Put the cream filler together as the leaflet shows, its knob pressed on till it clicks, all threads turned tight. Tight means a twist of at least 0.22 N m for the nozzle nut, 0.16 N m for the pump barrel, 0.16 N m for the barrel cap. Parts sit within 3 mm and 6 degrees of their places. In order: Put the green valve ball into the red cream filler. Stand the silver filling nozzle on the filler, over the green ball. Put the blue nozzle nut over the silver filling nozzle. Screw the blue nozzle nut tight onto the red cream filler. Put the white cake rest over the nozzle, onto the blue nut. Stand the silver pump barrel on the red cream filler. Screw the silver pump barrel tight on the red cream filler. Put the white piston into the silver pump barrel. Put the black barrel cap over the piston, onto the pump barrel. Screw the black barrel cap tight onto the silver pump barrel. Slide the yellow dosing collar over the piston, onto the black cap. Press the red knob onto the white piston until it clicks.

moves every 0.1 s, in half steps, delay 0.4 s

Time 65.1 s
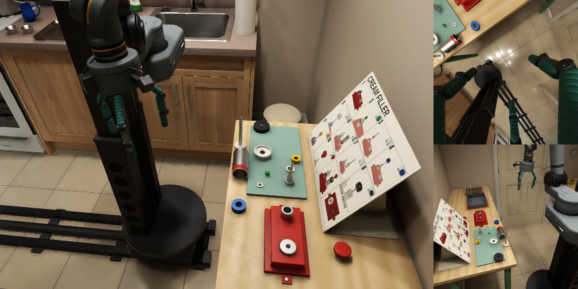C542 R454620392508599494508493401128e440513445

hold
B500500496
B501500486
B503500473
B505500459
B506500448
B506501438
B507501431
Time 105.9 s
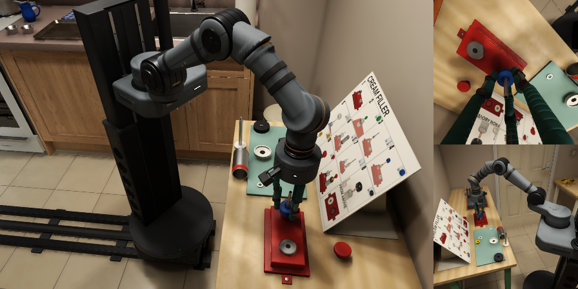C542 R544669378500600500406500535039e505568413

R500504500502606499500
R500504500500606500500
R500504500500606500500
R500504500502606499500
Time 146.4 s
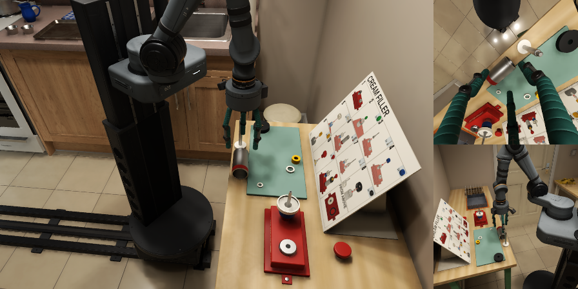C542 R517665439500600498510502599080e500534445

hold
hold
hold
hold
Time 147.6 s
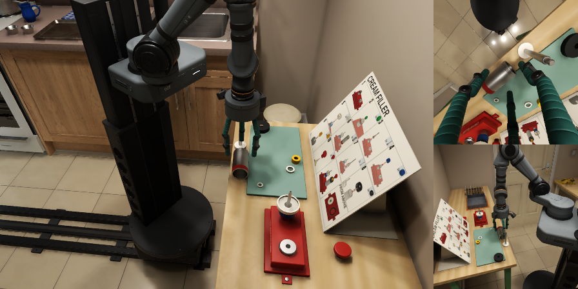C542 R517674440500600500509500600080e505540442

R500510500
Re455508506
Re453506507
R500498500500502500478
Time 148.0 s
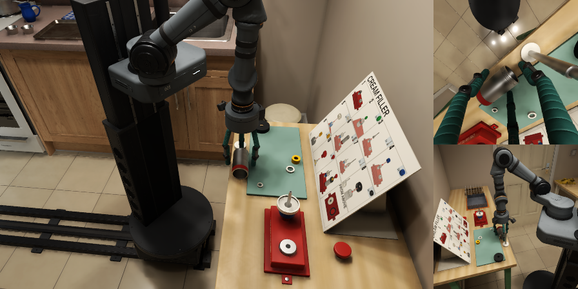C542 R517683440500600500509500600080e513550440

Re452506505
R500500500500500500500
Re453506507
Re453506507
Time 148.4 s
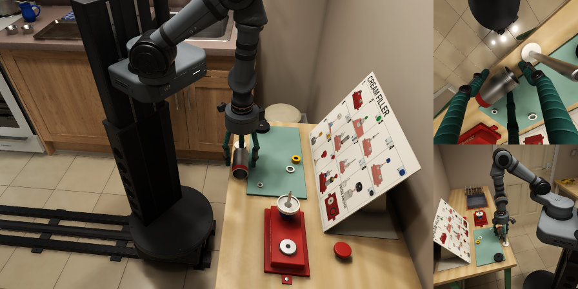C542 R517684440500600500509500600080e513551440

Re453506507
R500498500500500500493
R500490500
R500476500
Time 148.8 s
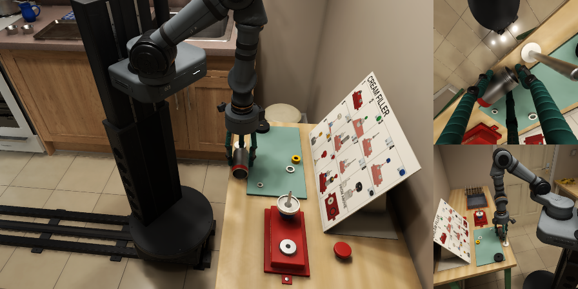C542 R517684440500600500510500600061e513551440

R500458500e456464504
R498446501500500500504
R498452501
R500468500e484472504
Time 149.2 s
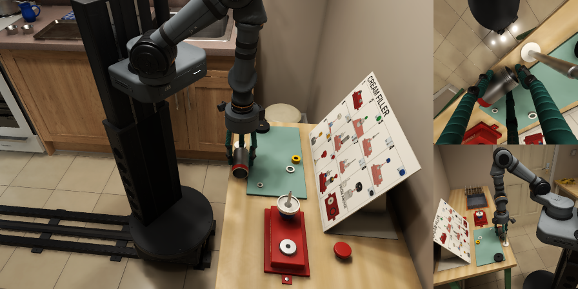C542 R517682440500600500510500600060e513550440

R502486499e501486502
Re506492501
hold
hold
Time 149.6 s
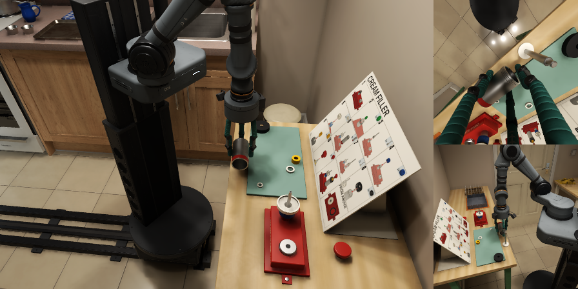C542 R517673440501600500510500600060e504542442

hold
hold
R502496499498498501500
R500492497498496501500e490494503
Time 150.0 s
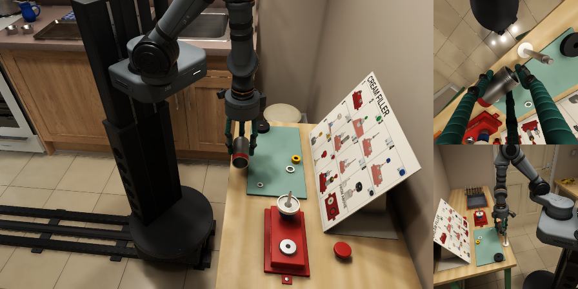C542 R517672440500600500510500600060e504540442

R502484489496492501500e475490503
R505474476491482501500e466486505
R512464459485470503500e464486504
R518458443477458506500
